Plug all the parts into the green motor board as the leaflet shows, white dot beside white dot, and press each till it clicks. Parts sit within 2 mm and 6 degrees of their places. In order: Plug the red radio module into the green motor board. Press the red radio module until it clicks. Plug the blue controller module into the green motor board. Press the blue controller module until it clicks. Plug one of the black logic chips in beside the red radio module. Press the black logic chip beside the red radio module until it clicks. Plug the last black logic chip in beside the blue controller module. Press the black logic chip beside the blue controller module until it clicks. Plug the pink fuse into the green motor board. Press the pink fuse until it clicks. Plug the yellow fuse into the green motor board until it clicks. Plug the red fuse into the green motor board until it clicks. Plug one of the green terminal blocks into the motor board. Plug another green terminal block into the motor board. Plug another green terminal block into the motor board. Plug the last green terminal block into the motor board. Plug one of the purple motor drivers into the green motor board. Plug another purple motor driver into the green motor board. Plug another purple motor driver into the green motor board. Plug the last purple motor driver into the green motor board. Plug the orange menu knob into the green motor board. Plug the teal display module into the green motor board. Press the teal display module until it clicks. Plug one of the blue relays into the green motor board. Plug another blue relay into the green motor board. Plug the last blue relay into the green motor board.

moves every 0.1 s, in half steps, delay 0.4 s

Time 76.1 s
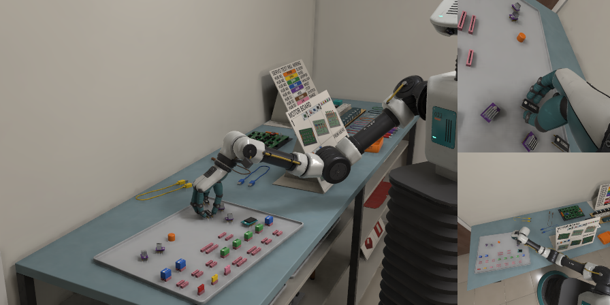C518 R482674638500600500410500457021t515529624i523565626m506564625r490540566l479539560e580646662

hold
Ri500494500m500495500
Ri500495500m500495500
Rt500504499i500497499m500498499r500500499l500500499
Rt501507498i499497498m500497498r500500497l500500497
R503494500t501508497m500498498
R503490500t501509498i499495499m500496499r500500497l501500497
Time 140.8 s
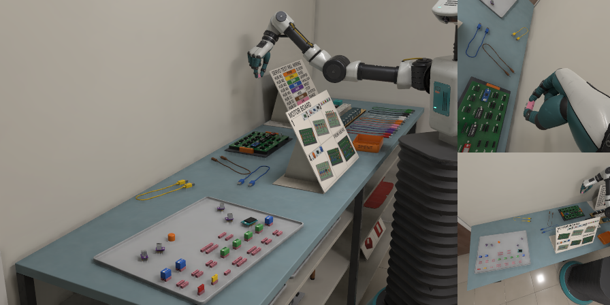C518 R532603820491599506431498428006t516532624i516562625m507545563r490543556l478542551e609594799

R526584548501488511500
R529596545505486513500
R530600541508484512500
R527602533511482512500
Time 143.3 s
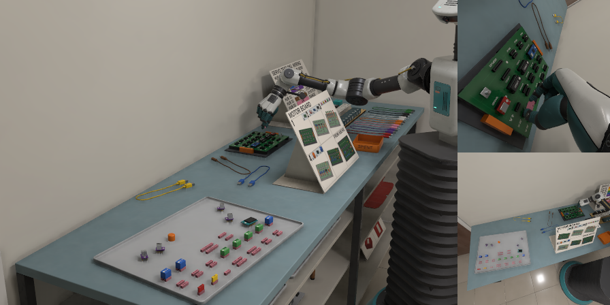C518 R541663838471594516451499413006t516532624i516562625m507545563r490543556l478542551e639623825

R504506498
R503502497
R504502498
R504500498
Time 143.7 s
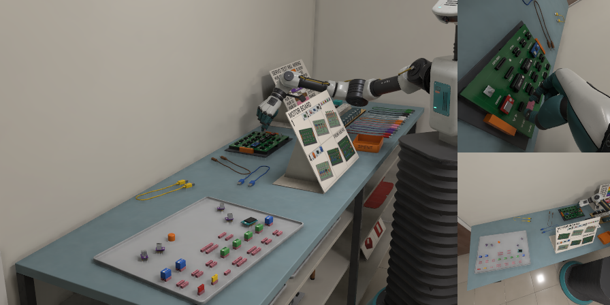C518 R541666839470594517451500413006t516532624i516562625m507545563r490543556l478542551e639624824

R504500498
Rt503511497i501490497
hold
R504498498
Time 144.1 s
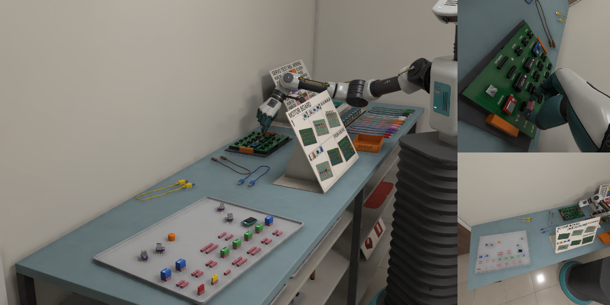C518 R541668839470594517451500413006t516532624i516562625m507545563r490543556l478542551e639624824

hold
Rt500511497
Rt501519493i503482493m500500501r500500501l501500501
Rt502530487i505472487
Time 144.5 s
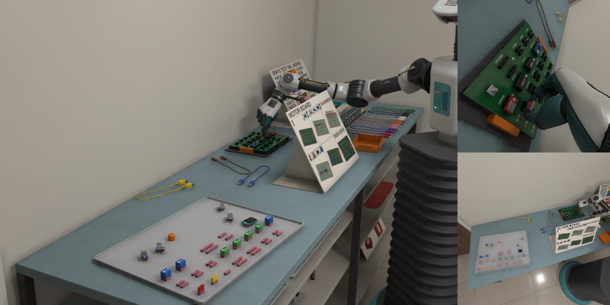C518 R541668839470594517451500413006t517532625i516561625m507545563r490543556l478542551e639624824

R503498497t503532485i506470485
R503500497i506469485
R503504497m500501500r500500499l500500499
R504506498
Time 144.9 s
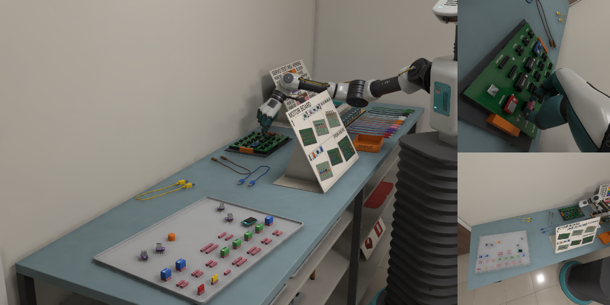C518 R541668839470594517451500413004t517533624i516561625m507545563r490543556l478542552e639624824

R504508498
R504510498
R503512497500500500500
R503516497
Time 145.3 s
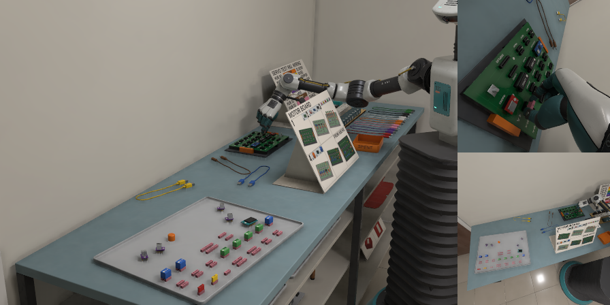C518 R541668839470594517451500413004t517534624i515561625m507545563r490543556l478542551e639625824

hold
hold
hold
hold
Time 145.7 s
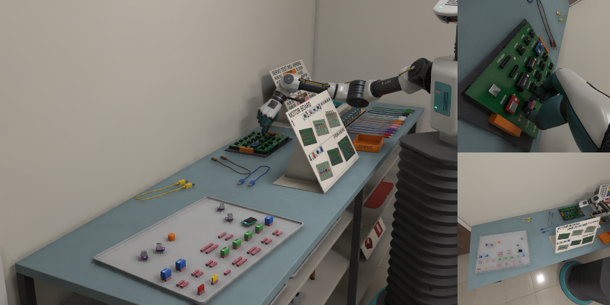C518 R541669839469594517451500413004t517534624i515561625m507545563r490543556l478542551e639625824

R500508497
Rt502531486m500500499
hold
R501508499
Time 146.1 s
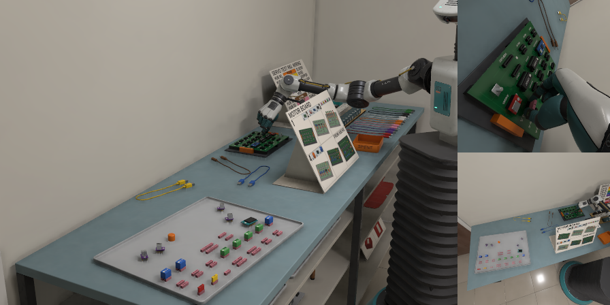C518 R541670839469594517451500413004t516534624i515561625m507545563r490543556l478542551e639625824

hold
hold
R500510497
hold
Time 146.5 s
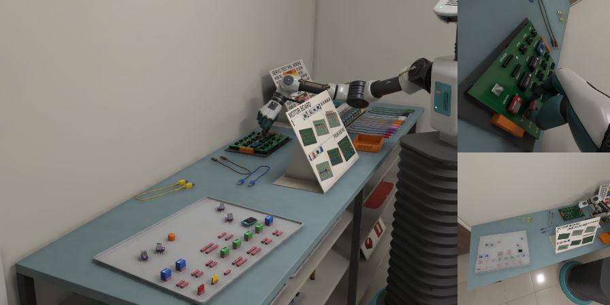C518 R541670839469594517451500413004t515534624i515561625m507545562r490543556l478542551e639625823

R500512497
hold
hold
hold
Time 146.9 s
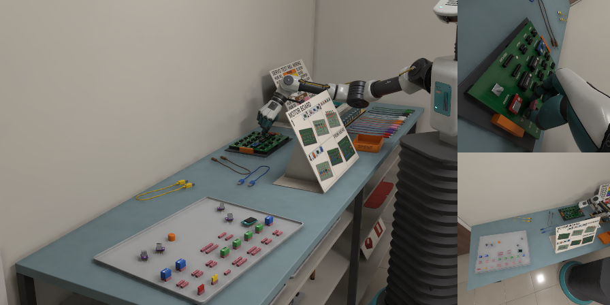C518 R541670839469594517451500413004t515534624i515561625m507545562r490543556l478542551e639625823

R500504497t502516494i503483494
R500500497t501500500i500499500
R501498499t500498500i500502500
Rt500497500i500504500
R503492497t500497500i500504500
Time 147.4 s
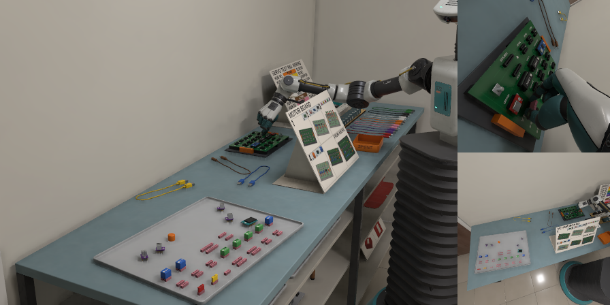C518 R541671839469594517451500413004t515534624i515561625m507545562r490543556l478542551e639626823

R503484497
R503472497t500497500m500500501
R503462497m500499505r500499502l500499501
R504458498m499499506r500498506l501498505
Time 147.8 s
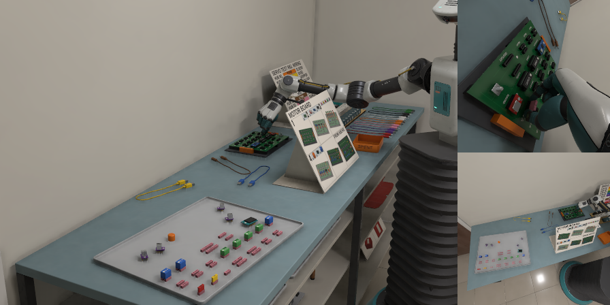C518 R541671839470594517451500413009t515531624i515564625m507545562r490543556l478542551e639625823

R504458498m499500506r500498505l500498504
R504470498m499501504r500497505l501498504
Rm500501503r500498503l501498503
Rm500500502r500499503l501499503
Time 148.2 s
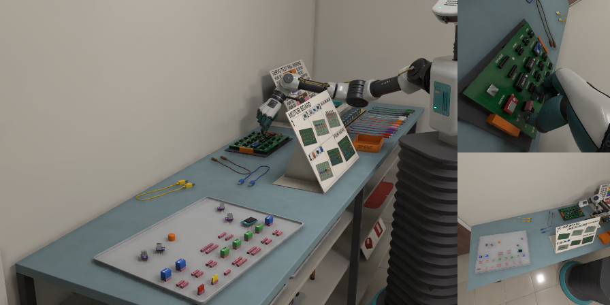C518 R541665839470594517451500413013t515528624i515566625m507544566r490542558l478541552e639623824

Rm500500502
Rm500500502
R503496500497500500500t501503501i500495500m500499503r500501502l500501502
R503496500493498496500
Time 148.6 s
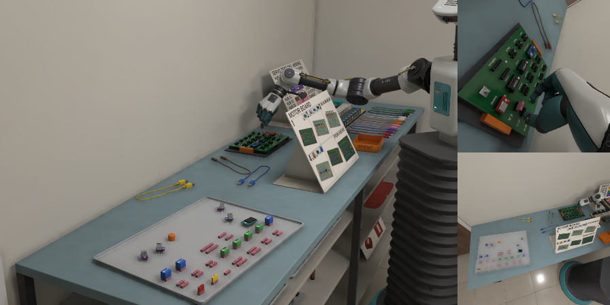C518 R541662839470594517451500413013t515527624i515567625m506545571r490539564l479538558e639622825

R501498501487496494500t500504500i500495500m500499502
R501498499485496492500t500505500i500495500
R501498499488496495500t500505500i501495500
Rt500504500i501495500
R506498497t500505500i501495500
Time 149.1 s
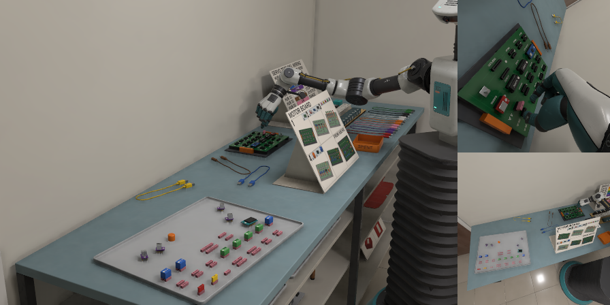C518 R541662839471595514451498413008t515530625i516563625m506544574r490540566l479539560e636622823

R507502498t500505500i500495500
R506504497t500505500i500495500
R506506497t500505500i500496500
R504506496t500503499i501496499
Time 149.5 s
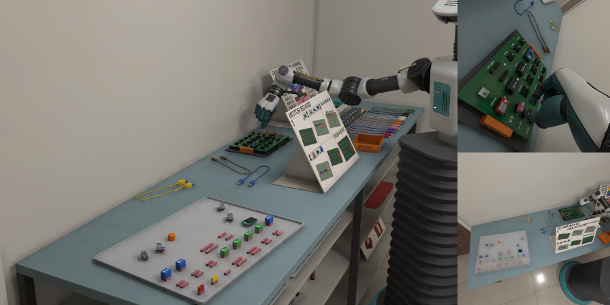C518 R540663839473596507453493412000t515535625i516557626m506543574r490540566l479539560e631621820

R504506498500500500500t500508497i501491497m500500498r500500499l500500499
R504506498i501492497m500500497r500500497l501500497
R504506498m500500497
R503510497t501505499i501495499m500500497r500500497l501500497
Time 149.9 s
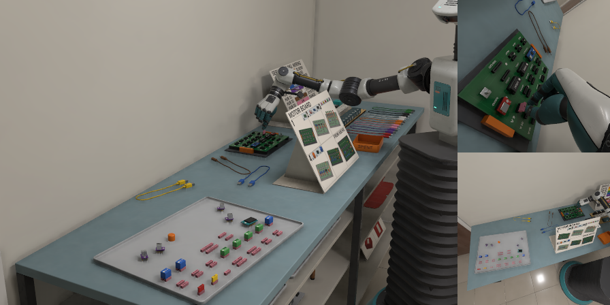C518 R541664839474596507453493412000t515540625i516553626m506543574r490540566l479539560e632621819

R503510497t501507498i501493498m500500497r500501498
R503512497t502510497i502489496m500500497r500501498l500501498
Rt502511496i502488495m500500497r500501497
Rt502512496i502487495m500500497l500501498
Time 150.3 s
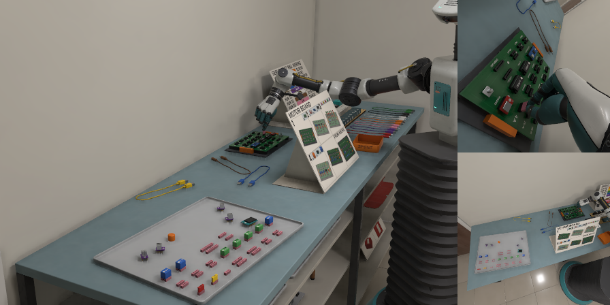C518 R540666839473596507453493412000t514541624i517551625m506544571r490540563l479539557e631621819

Rt502514495i502486494m500500497r499500497l500500498
R506506497t502515495i503485494r499501497l500500498
R506500497m500501498l500501498
R506496497m500501498r500501498
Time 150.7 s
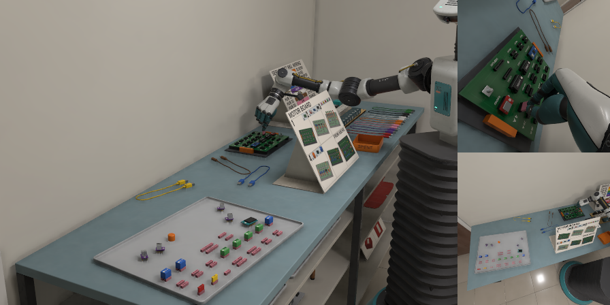C518 R540666839473596507453493412000t514541624i517551625m506544568r490541560l479540555e630621818

R504492496r500501498l500501499
R504484496l500501499
R505472494t501512495i496489495m500500499r500501499
R507462495t501510496i496492496
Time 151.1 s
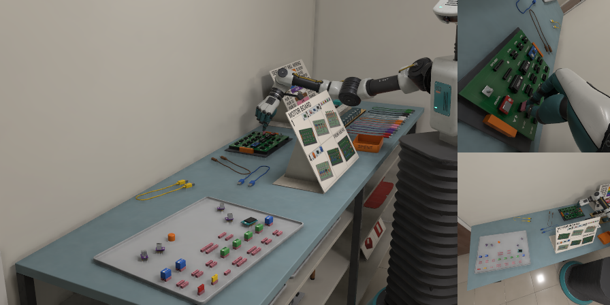C518 R540666839474596507453493412000t515541624i522549625m506544564r490542557l478541552e630621819

R507458498t502511496i498489496
R504466498t504513495i503487495
Rt504514495
Ri502486494
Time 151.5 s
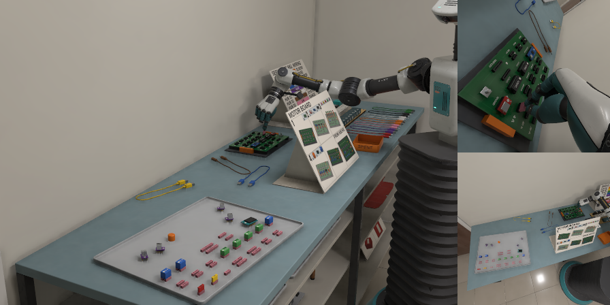C518 R540663839474596507453493412000t513542624i518550625m506545563r490543556l478542551e631621820

R506496497t503514495
R506494497t502506499i497494498m500501498r500501498l500500498
Rt502503499i497498499m500500501r500500501l500499500
Rt502502499m500500503r500499502l501499502
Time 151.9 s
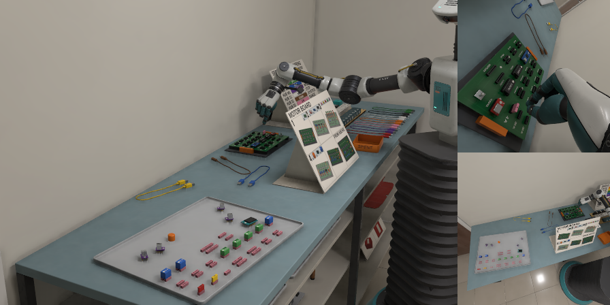C518 R540658839474596507453493412000t513542624i520550625m506545563r490543556l478542551e631619820

Rt502502499i500501500m500499506r500498505l501498504
Rt502503499m500499507r500498506l501498505
Ri500501500m500499506r500499506l501499505
Ri500501500m500500505
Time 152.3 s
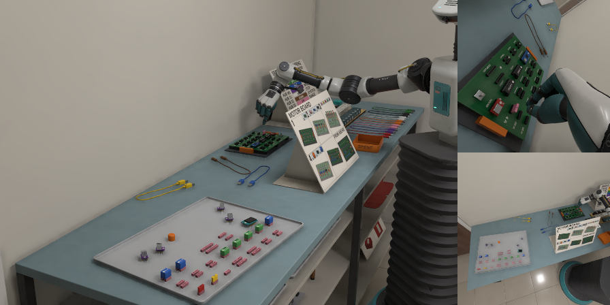C518 R540658839474596507453493412000t513540624i518550625m506545563r490543556l478541551e631619820

Rm500500503r500500503l500500503
hold
hold
hold
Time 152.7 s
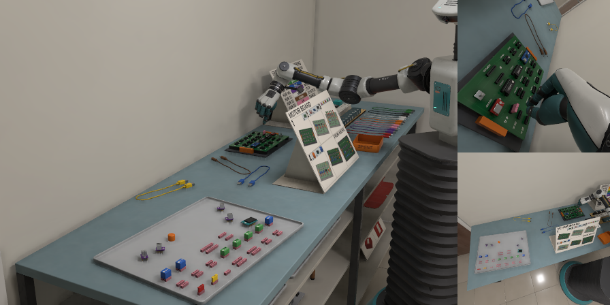C518 R540658839474596507453493412000t513539624i518550625m506544571r490541563l479539557e631619820

Ri500502500
Rt501503499
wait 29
Rt501503499
hold
hold
Ri500502500r500500499l500500499
Rm500500499
hold
hold
hold
hold
hold
hold
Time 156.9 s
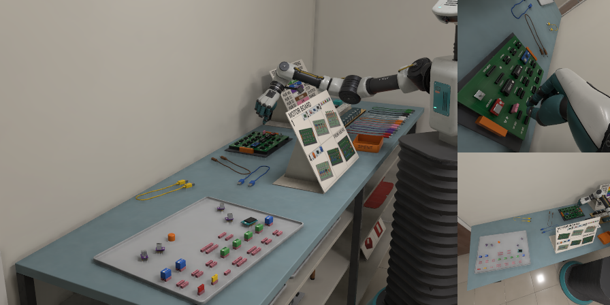C518 R540658839474596507453493412000t513539624i518549625m506544572r490541564l478539558e631619820

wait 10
R504508493501500499500i501502500
R501518487503502497500t501501499i501504501
R499524486504502498500t501495500i500510502m500500501r500500501l501500501
R498520487504502498500t501490500i499515502m500500502r500500502
R501516493t501490500i498516501l500500502
R504512496t501494500i498511500l500500501
R506508497i498504498m500500501
R506506497t501500500
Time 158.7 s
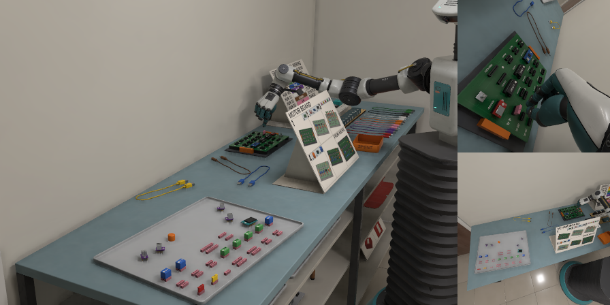C518 R540663837475596509452496412000t514535624i519554627m506544573r490541565l479539558e631622819

R506504497t500501500i499499499
R504504498
R504504498t500501500i499500500
R504506498t501501500
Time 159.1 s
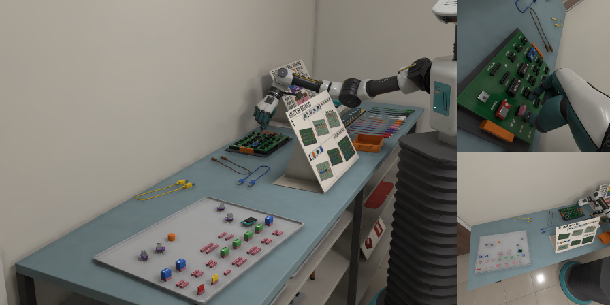C518 R540665837476597509452496412010t514529624i517564626m506544574r490541566l479539559e631622818

R504508498t501502500
R503510500t502503501
hold
hold
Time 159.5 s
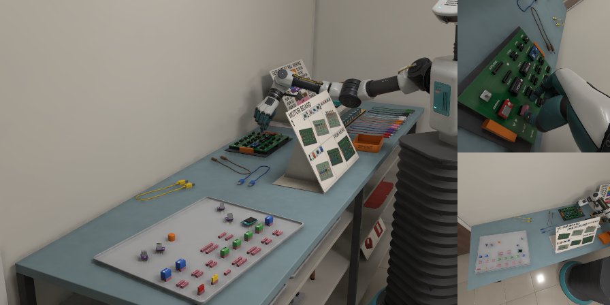C518 R540666837476597509452496412009t514529624i515564626m506544574r490541566l479539559e631623818

Rt503502500
hold
R503502494t504501500
R504494493
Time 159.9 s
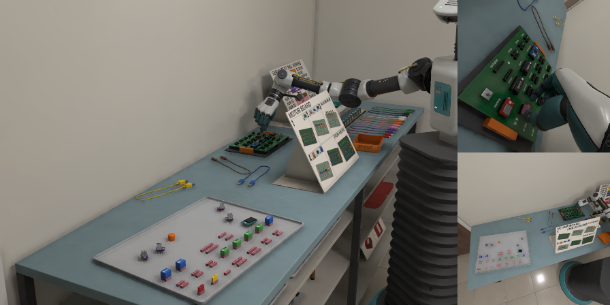C518 R540667838475596510452497412007t513531625i515564626m506544574r490541566l479539559e630622818

R503490494t504501500
R504486496
R504476496
R506466497
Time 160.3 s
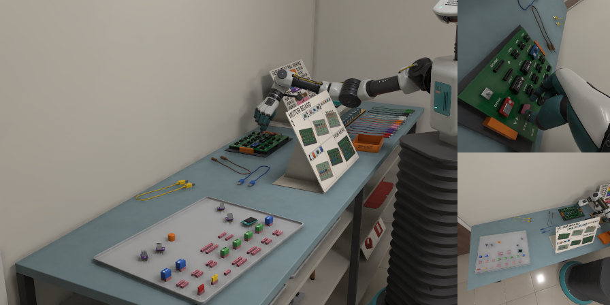C518 R540667838476596510452497412007t514531625i515564626m506544574r490541566l479539559e630623818

R506460497t499500500
R504460498t498499500
R504472498
hold
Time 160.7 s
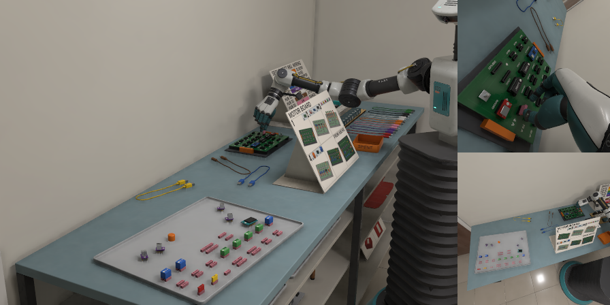C518 R540663837476597509452496412006t517532625i515564626m506544574r490541566l479539559e631622819

hold
hold
R506476497t499495500i499504500
R506452497
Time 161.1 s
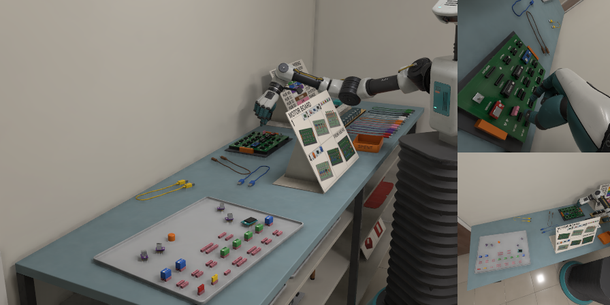C518 R540659837476597509452496412007t516532625i515564626m506544574r490541566l479539559e631620819

R507424495i500504500
R507408493499502499500i500502500
R508394488497504497500
R508386483494506497500
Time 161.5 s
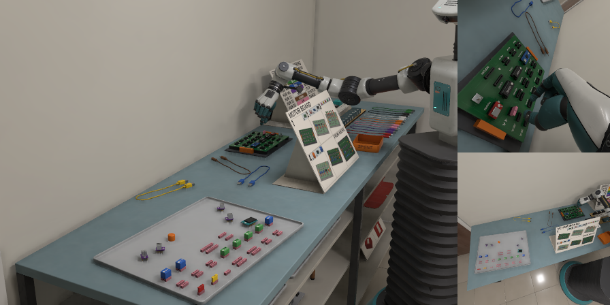C518 R540653837476597509452496412013t515527625i515567626m506544575r490541566l479539559e631619820

R504386474493508496500
R498390466488510495500
R488396454486512495500
R479404443484514494500
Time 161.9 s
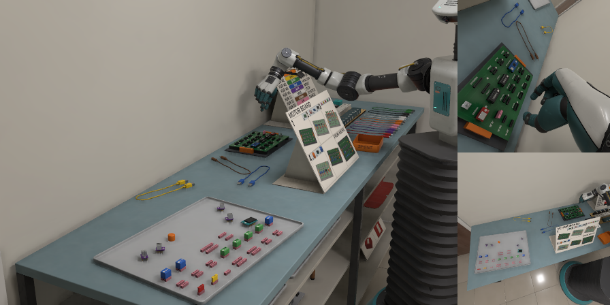C518 R540637836477597508450495413014t515527625i515568626m506544575r490541566l479539559e629614820

R473412435485512492500
R471420433488510489500
R477428439494506492500
R485440448498504493500
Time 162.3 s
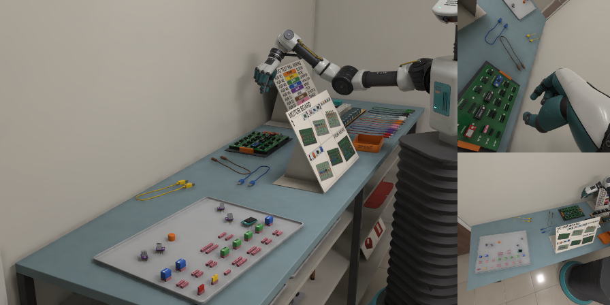C518 R538617828481598501443490418014t515527625i515568626m506544575r490541566l479539559e621607814

R494462471
R501482487
hold
R504498498
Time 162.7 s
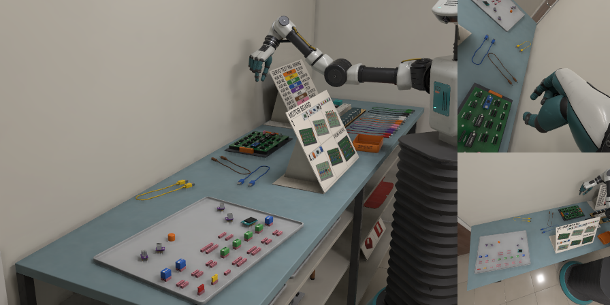C518 R533604816486599497439489422014t515527625i515568626m506544575r490541566l479539559e611596802

hold
hold
hold
R505498494
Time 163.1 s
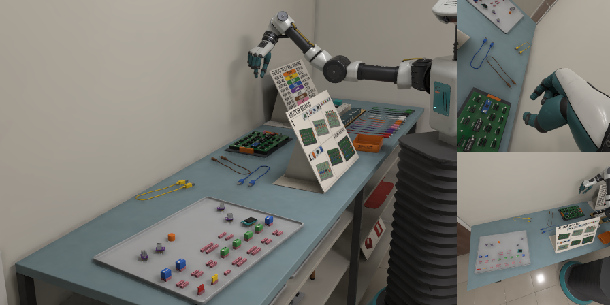C518 R532602815487599497439489422014t515527625i515568626m506544575r490541566l479539559e610594801

hold
hold
hold
hold
B503503502
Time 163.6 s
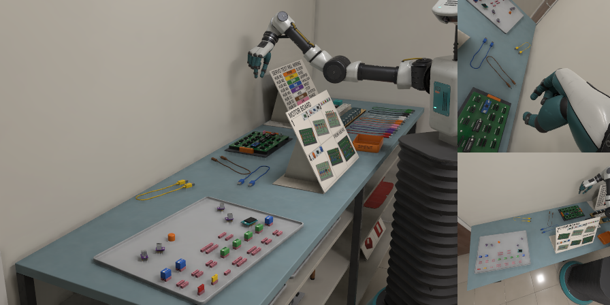C518 R532603815487599497439489422014t515527625i515568626m506544575r490541566l479539559e610595801

B508508506
R503498494 B514515510
B520521514
B526527518
B532533521
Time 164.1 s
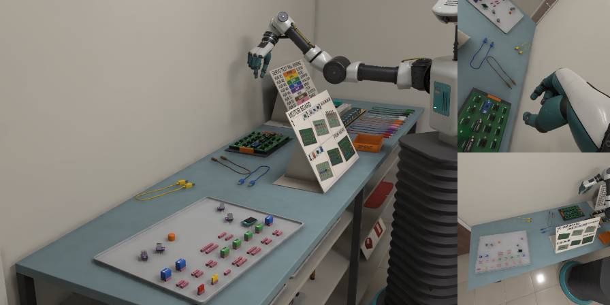C518 R532603814487599496439489422014t515527625i515568626m506544575r490541566l479539559e609595798

B536537524
B539542528
B542546531
B546549532
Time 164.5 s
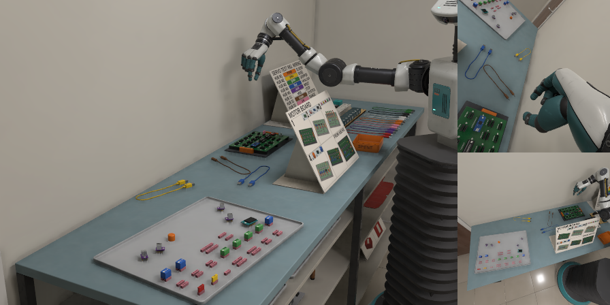C518 R522603794487599496442489419014t515527625i515568626m506544575r490541566l479539559e598595780

B548550533
B548552534
B550554536
B549553535
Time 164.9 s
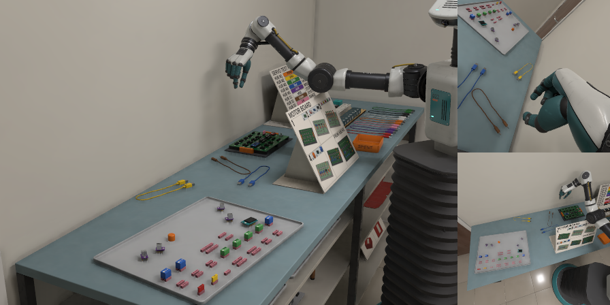C518 R503603751487599495450489414014t515527625i515568626m506544575r490541566l479539559e582595748

B548552534
B547551533
B544547531
B542545530
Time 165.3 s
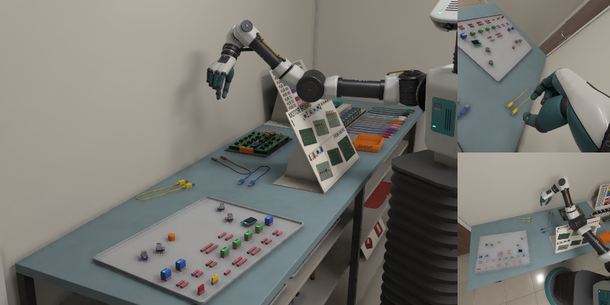C518 R490603710488599494458489410014t515527625i515568626m506544575r490541566l479539559e567595709

B538540527
B534536524
B530531521
B524525517
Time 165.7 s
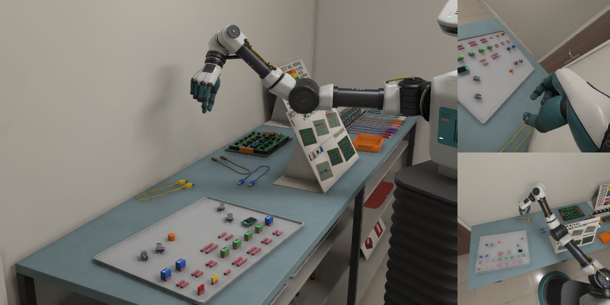C518 R480603665489599493467489406014t515527625i515568626m506544575r490541566l479539559e557595672

B518519513
B512513509
B507507505
hold
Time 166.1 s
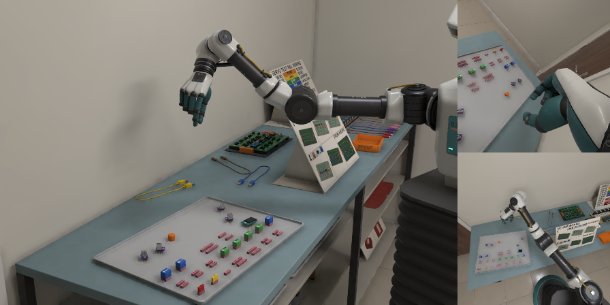C518 R475603631489599492473489404014t515527625i515568626m506544575r490541566l479539559e552595647

hold
hold
hold
hold
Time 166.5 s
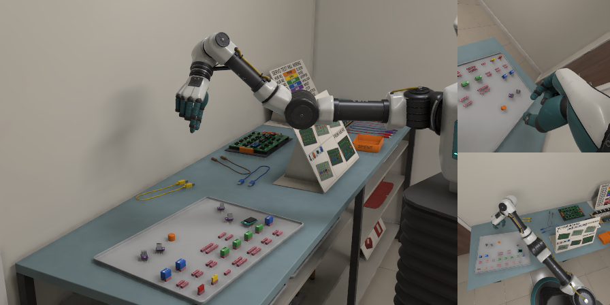C518 R474603621489599492475489404014t515527625i515568626m506544575r490541566l479539559e551595640

hold
hold
hold
R503510476504502498500
